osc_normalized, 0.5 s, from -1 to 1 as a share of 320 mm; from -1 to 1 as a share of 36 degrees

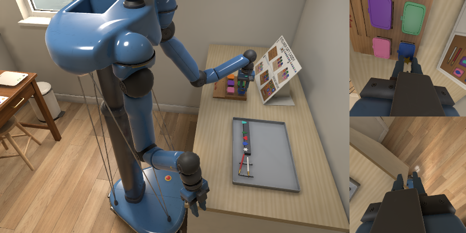R 332 -427 960, 22 -18 -96, -64 -77 0, 28. L 524 438 912, 0 0 -100, 100 0 0, 23. Base. Camera 335 -897 1840, -14 73 -67, 99 17 -1

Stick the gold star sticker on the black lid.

[0.000, 0.000, 0.000, 0.000, 0.000, 0.000, 0.41, -0.011, 0.386, -0.002, 0.000, 0.000, 0.000, 0.55, 0.000, 0.000, 0.000]
